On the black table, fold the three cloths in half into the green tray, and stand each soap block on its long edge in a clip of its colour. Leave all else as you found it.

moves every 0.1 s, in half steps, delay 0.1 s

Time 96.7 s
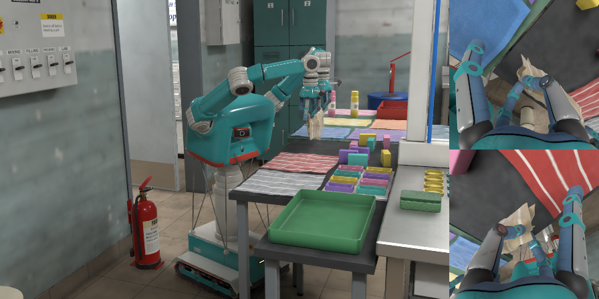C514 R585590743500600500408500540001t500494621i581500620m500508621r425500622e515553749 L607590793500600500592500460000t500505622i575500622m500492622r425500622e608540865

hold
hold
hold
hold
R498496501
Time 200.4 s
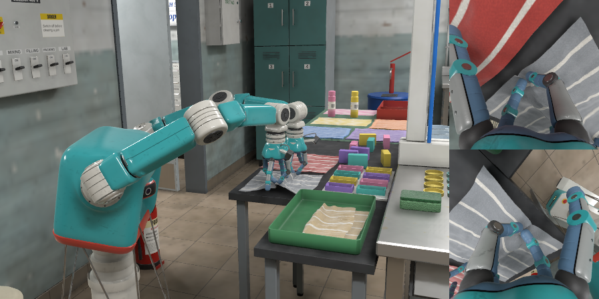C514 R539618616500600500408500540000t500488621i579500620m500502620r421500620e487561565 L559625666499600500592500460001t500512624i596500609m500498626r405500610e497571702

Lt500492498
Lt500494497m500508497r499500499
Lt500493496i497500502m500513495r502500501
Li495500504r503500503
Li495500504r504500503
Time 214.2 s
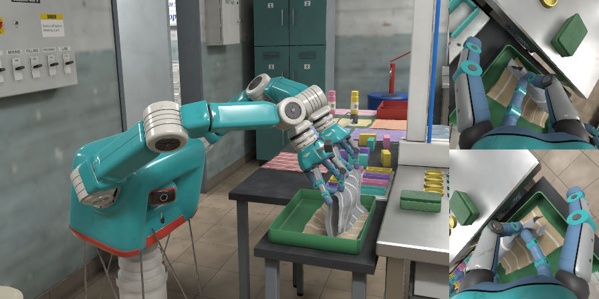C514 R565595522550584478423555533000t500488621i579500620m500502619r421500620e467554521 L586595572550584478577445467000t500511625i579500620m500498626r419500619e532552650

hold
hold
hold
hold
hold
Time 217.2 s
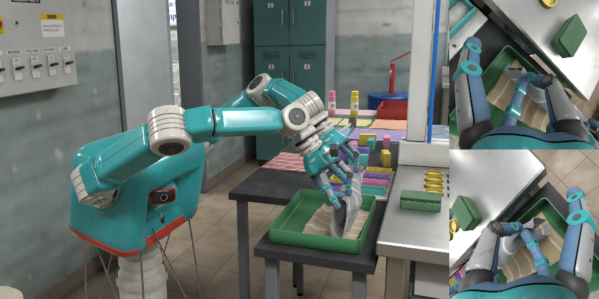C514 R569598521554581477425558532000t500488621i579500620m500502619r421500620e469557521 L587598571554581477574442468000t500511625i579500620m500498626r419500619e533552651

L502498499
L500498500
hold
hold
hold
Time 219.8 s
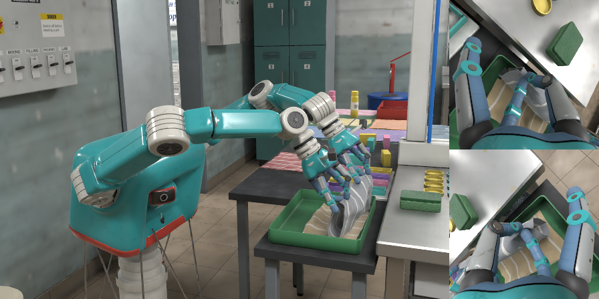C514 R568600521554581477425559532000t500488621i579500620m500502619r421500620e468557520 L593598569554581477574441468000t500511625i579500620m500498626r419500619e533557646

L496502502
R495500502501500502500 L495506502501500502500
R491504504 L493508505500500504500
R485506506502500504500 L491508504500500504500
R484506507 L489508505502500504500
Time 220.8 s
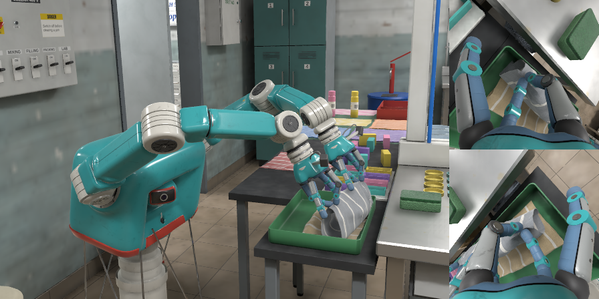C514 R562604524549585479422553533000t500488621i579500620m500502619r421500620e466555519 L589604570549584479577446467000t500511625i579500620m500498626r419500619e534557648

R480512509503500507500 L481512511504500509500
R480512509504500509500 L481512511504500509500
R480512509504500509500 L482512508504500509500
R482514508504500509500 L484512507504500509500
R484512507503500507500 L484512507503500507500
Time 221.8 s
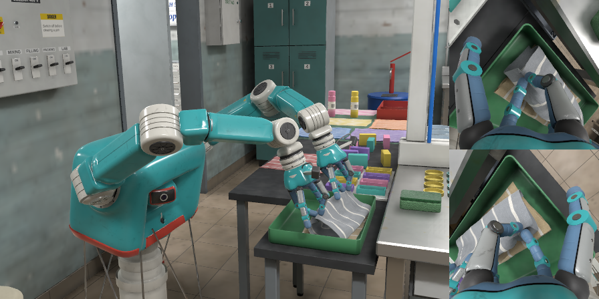C514 R554611527538591483416541536000t500488621i579500620m500502619r421500620e465555517 L582611574538591484584459464000t500511625i579500620m500498626r419500619e535557650

hold
R498496501
R496496502 L496496502
R495494502501500502500 L495496502501500502500
R493494503 L489494505
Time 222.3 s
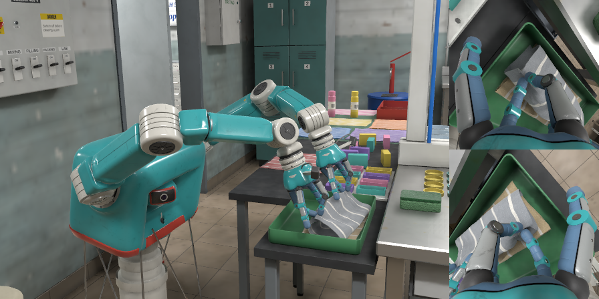C514 R554611527537591484416541536000t500488621i579500620m500502619r421500620e465555517 L581611574537591484584459464000t500511625i579500620m500498626r419500619e535557650

R489494505501500502500 L485494506501500502500
R487494506502500504500 L485492506501500502500
R487494506 L485492506502500504500
R487498506502500504500 L484496507502500504500
R487498506502500504500 L484498507502500504500
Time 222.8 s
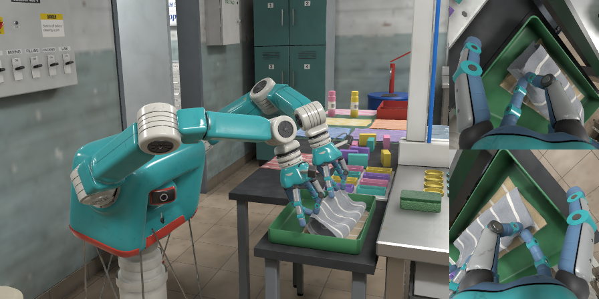C514 R551611528535593485415538536000t500488621i579500620m500502619r421500620e464554516 L578610576535593485585462463000t500511625i579500620m500498626r419500619e535556651

R487498506502500504500 L485498506502500504500
R489498505 L485500506502500504500
R491500504501500502500 L487500506
R493500503501500502500 L491498504501500502500
R495498502 L495498504
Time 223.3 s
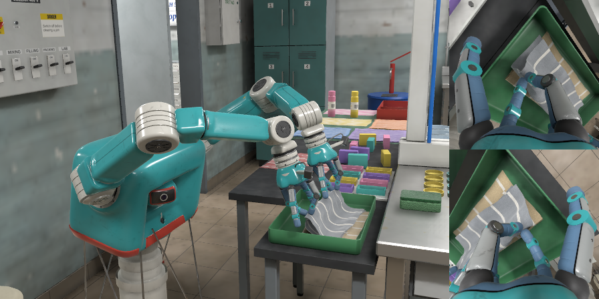C514 R549611530532594486414535537000t500488621i579500620m500502619r421500620e463554516 L574611577532594486586465463000t500511625i579500620m500498626r419500619e535555653

R496498502501500502500 L495498502
hold
hold
R498496501
hold
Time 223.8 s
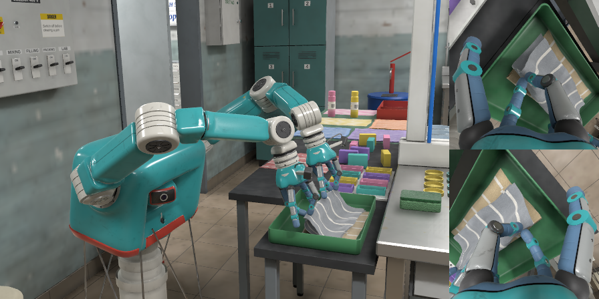C514 R548612530531594486413534537000t500488621i579500620m500502619r421500620e463554516 L574611577532594486586465463000t500511625i579500620m500498626r419500619e535555653

hold
R498498501 L498500501501500502500
R496502502501500502500 L496502502502500504500
R493508503502500505500 L495506504502500505500
R491510504503500507500 L493510505502500505500
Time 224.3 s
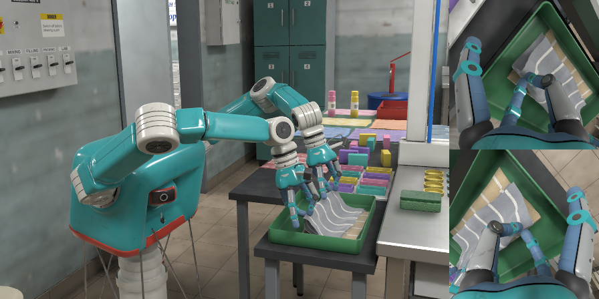C514 R548612530530594487413533537000t500488621i579500620m500502619r421500620e463554515 L573612578530595487587467462000t500511625i579500620m500498626r419500619e535555653

R491512504503500507500 L493514503503500507500
R491514504503500507500 L491514504504500509500
R491514504504500509500 L491512504504500509500
R491512504504500509500 L493512503504500509500
R491510504504500509500 L493514503504500509500
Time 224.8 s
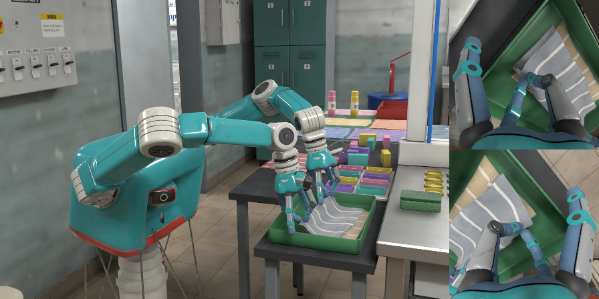C514 R546617531523597490411525538000t500488621i579500620m500502619r421500620e464556515 L572616579523597490589475461000t500511625i579500620m500498626r419500619e536558652

R491510504504500509500 L493512503504500509500
R493508503504500509500 L495508504503500507500
R495506502503500507500 L495506502503500507500
R496504502 L496504502
R496502502501500502500 L496500502501500502500
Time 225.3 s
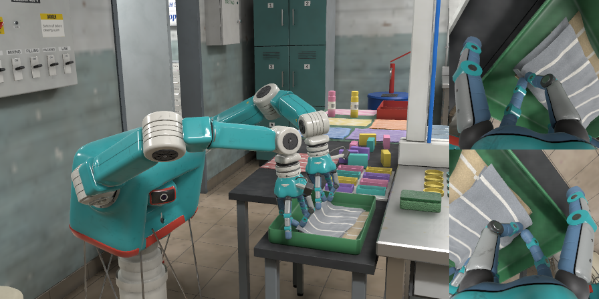C514 R544620532515599494409516539000t500488621i579500620m500502620r421500620e466559515 L570620579515599493591484461000t500511624i579500620m500498626r419500619e538561651

hold
hold
hold
Rt500501500i502500499m500499500r498500499 Lt500492496i501500499m500511495r498500499
Rt500498501i508500496m500506502r492500496 Lt500498497i508500495m500500498r493500495
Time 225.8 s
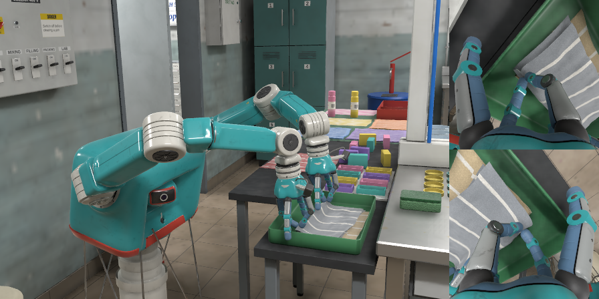C514 R544620532515599494409516539000t500488621i579500620m500502620r421500620e467559515 L570620579515599494591484461000t500511624i579500620m500498626r419500619e538561650

Rt500494501i511500493m500514503r485500491 Lt500506498i511500493m500488498r488500491
Rt500493501i513500491m500516503r487500491 Lt500508499i512500493m500481499r488500491
Rt500495501i511500492r490500492 Lt500509500i509500493m500482496r490500492
Lt500504500i508500494m500489498
Rr497500497 Lt500501500i505500496m500496499
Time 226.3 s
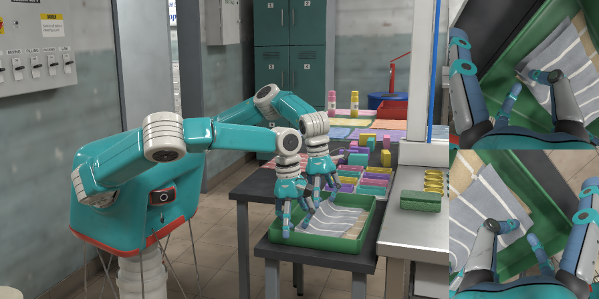C514 R544620532515599494409516539021t500482623i594500610m500517623r408500612e467559515 L570620579515599494591484461022t500519623i592500612m500484623r405500610e538561650

Ri501500499 Lr499500499
hold
hold
R498490501t500499500i502500498m500501500 L498492501m500499500
R498484501t500498500m500503500 L498484501t500502500m500498500
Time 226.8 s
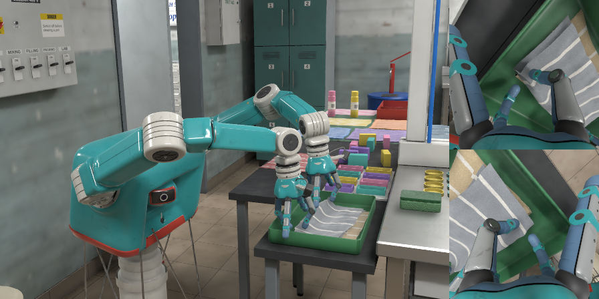C514 R544620532515599494409516539024t500481623i594500610m500519623r408500613e467559515 L570620579515599494591484461024t500519623i596500608m500481623r404500608e538561650

R498474501 L498474501
R498466501t500496500m500504500 L498466501t500504500m500496500
R498462501i502500498 L496464502
R496462502t500496500m500504500 L495464502t500504500m500496500
R495464502t500497500 L495464502t500503500m500497500
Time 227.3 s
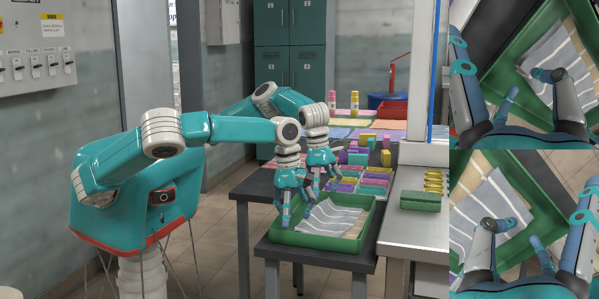C514 R543613532515599494409516539032t500477623i595500610m500523623r408500613e466557516 L570613579515599494591484461032t500523623i596500608m500478623r404500608e537559650

R495464502t500496500m500504500 L495464502t500504500m500496500
R496468502 L495468502
R496472502m500503500 L495472502t500503500m500497500
R498480501t500499500 L496478502
R498486501 L496484502t500501500
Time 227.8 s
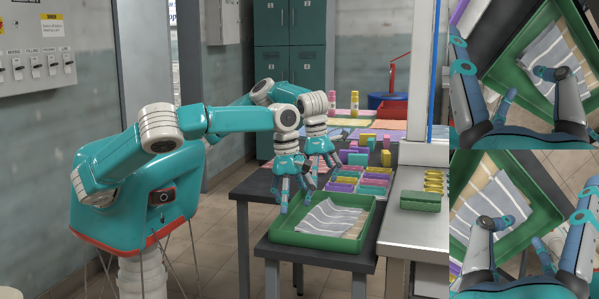C514 R543605532515599494409516539041t500473623i595500610m500527623r408500613e465554517 L568605580515599493591484461041t500527623i596500608m500473623r404500608e535556651

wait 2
R498496501
hold
R499496503500502500500 L501498502
R500496511500506500500 L505498507500504500500
R501498523501510502500t500499500 L515496513501510502500m500499500
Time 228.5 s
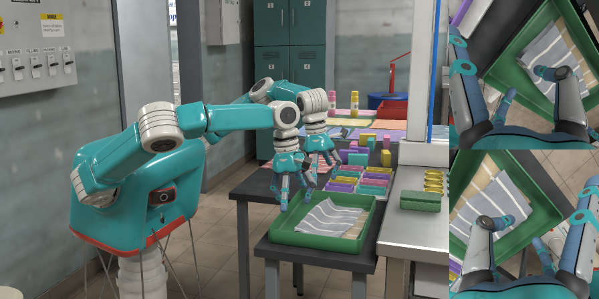C514 R542604532515599494409516539042t500473623i595500610m500528623r408500613e465554518 L568604580515599494591484461042t500528623i596500608m500472623r404500608e534555651

R505498541501516502500 L526496524501516502500
R509498555501522502500m500501500e522492545 L536498532501522502500t500501500
R510496563501526502500 L542496536503528503500
R511496565502528504500t500499500 L545496537503528503500m500499500
R511498565503530503500 L544496535503528503500
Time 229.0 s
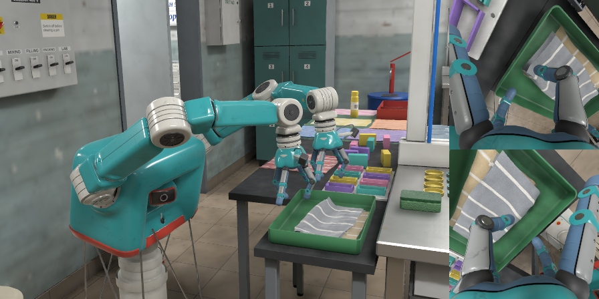C514 R545604544512599493417514554043t500472623i595500610m500528623r408500613e469553527 L576604587511599493583487446044t500529623i596500608m500472623r404500608e538558654

R509498566502528504500m500501500 L545498537502528504500
R509496566502528504500 L542496536501528502500
R509496561501526502500 L541498534501528502500
R508498553503522501500 L534496529503524501500
R508498542503518501500 L527498523503518501500
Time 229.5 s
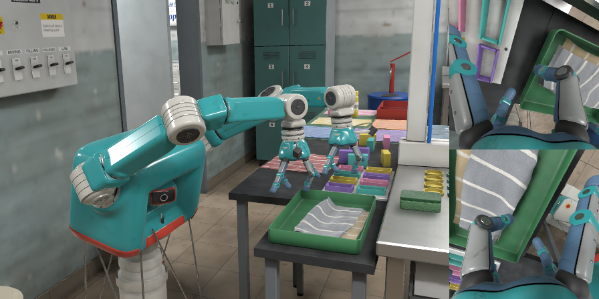C514 R548604561507599492434510574045t500471623i595500610m500529623r408500613e476555541 L588604596507599492566490426045t500529623i596500608m500471623r404500608e541563657

R505498531501514502500 L518496516501512502500
R502496519500508500500 L511496510500508500500
R500496509500504500500 L504496505
hold
hold
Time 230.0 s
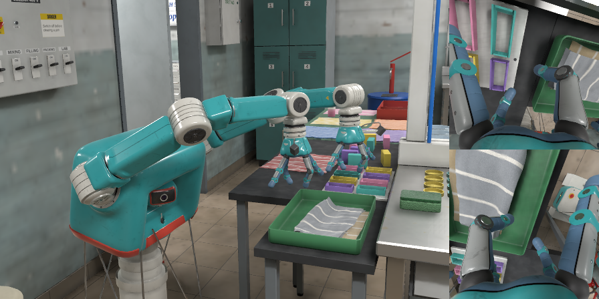C514 R549604568505600493442509581045t500471623i595500610m500529623r408500613e478557548 L593604600505600493558491419045t500529623i596500608m500471623r404500608e542565656

hold
hold
B498500496
B495500488
B492500477
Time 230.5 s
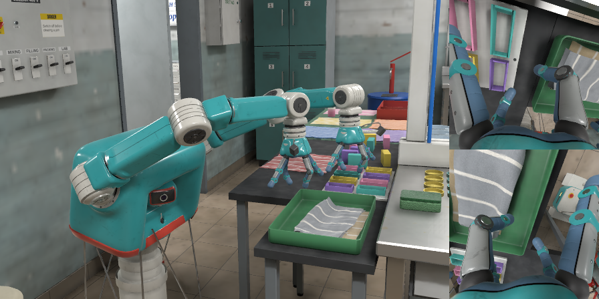C514 R548604568505600493443509582045t500471623i595500610m500529623r408500613e478557548 L593604599505600493557491419045t500529623i596500608m500471623r404500608e542565656

R496496500 B489500467
R497498499 L497498499 B486499459
L497498499500502500500 B482498451
R497496499 B479496441
L498496501 B478495429
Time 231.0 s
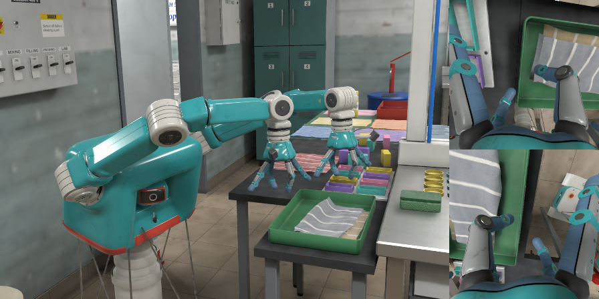C514 R535604559504600492453509588045t500471623i595500610m500529623r408500613e464557547 L583604584504600492547491412045t500529623i596500608m500471623r404500608e539565647

L499496498 B476494417
R499500498 L498498496 B473493406
L497496497 B472492399
B472489396
R500498500 B472487394
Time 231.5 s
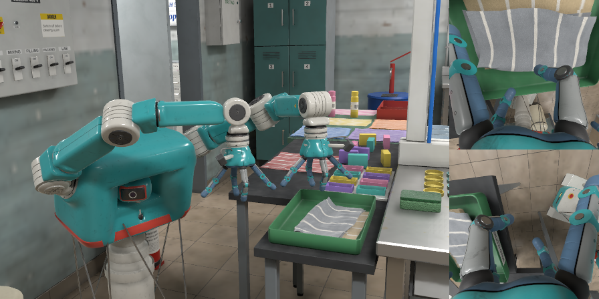C514 R505604545502600491475509596045t500471623i595500610m500529623r408500613e436557550 L558604558502600491525491403045t500529623i596500608m500471623r404500608e531566630

B473485392
L498498501 B473482393
R500498500 B473480394
B474477397
B475475400
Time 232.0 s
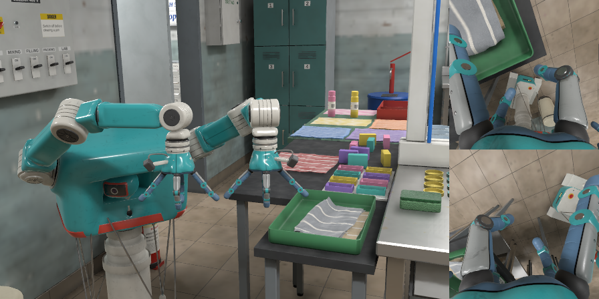C514 R467604535499600491505509599045t500471623i595500610m500529623r408500613e402556561 L521604533500600491495491401045t500529623i596500608m500471623r404500608e517566609

B476472405
B478470410
B480467416
B482465422
B485463431
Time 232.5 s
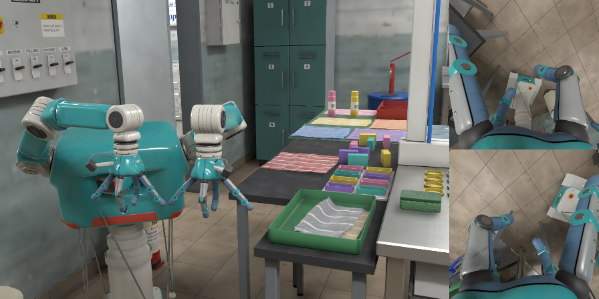C514 R436604535497600492528509596045t500471623i595500610m500529623r408500613e378556576 L488604519498600491472491404045t500529623i596500608m500471623r404500608e501566595

B487461439
B489460447
L502496504 B492458455
R501496502 L502496504
hold
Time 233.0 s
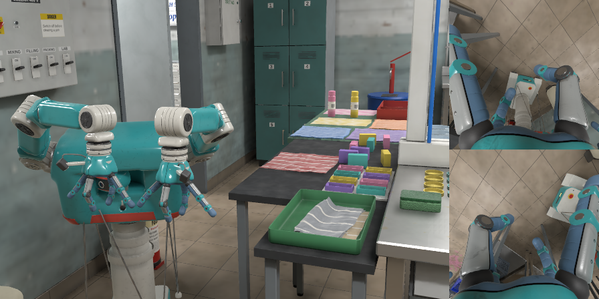C514 R418604536496600492541509591045t500471623i595500610m500529623r408500613e366556585 L468604513496600491459491409045t500529623i596500608m500471623r404500608e491566587

R504500498 L502500499
L511496504500498500500
L505492507
hold
hold
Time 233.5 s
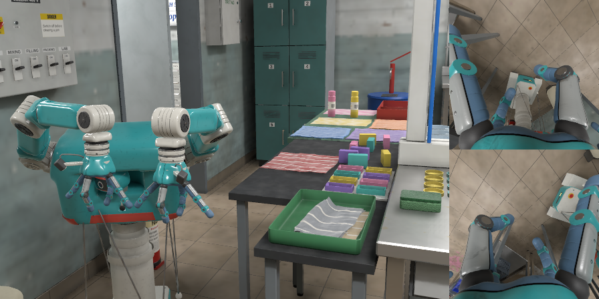C514 R419604535496600492540509591045t500471623i595500610m500529623r408500613e366557585 L469604513497600492460491409045t500529623i596500608m500471623r404500608e491565585

hold
hold
hold
B500500500
B500500503
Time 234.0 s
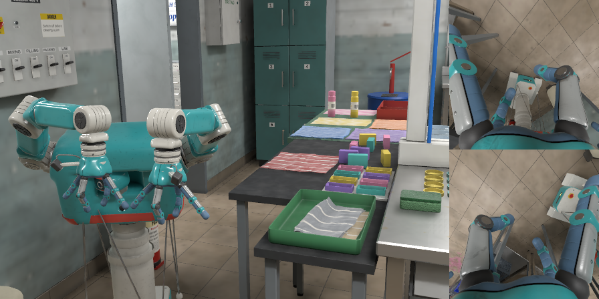C514 R418604535496600492542509591045t500471623i595500610m500529623r408500613e365557586 L467604512497600492459491409045t500529623i596500608m500471623r404500608e490565584

B499500505
B497500511
B498500523
B498501531
R500498500 L501498502 B499502538
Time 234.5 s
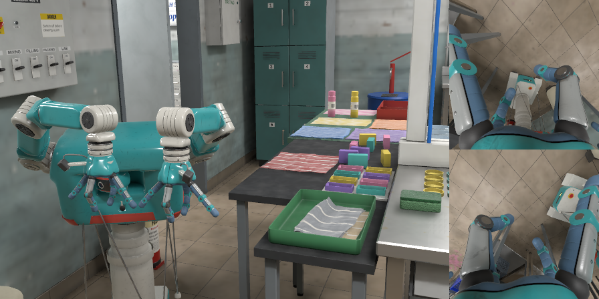C514 R423604535496600492537509592045t500471623i595500610m500529623r408500613e367557584 L474604515497600492463491408045t500529623i596500608m500471623r404500608e492565587

B499503542
R503498501 B500505546
R501498502 L501498502 B500507551
B501509556
B501511560
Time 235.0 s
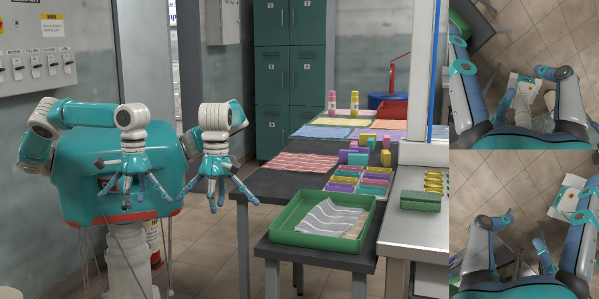C514 R445604540498600492521509597045t500471623i595500610m500529623r408500613e380557579 L498604529498600491479491403045t500529623i596500608m500471623r404500608e503565602

R503496501 B501514562
L498498501 B500516565
B501519569
B501522573
R503500501 B501525572
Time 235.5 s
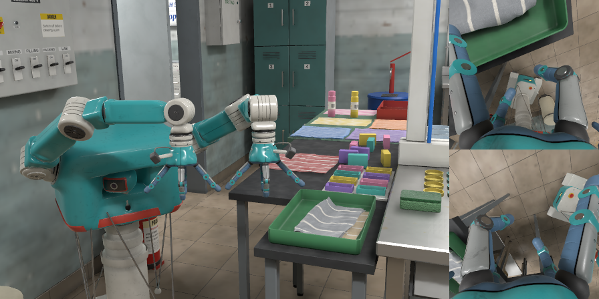C514 R475604553500600491494509599045t500471623i595500610m500529623r408500613e402557574 L529604557501600491506491401045t500529623i596500608m500471623r404500608e514565627

L500498500 B501528570
B501531572
B501535571
B500539567
B500542561
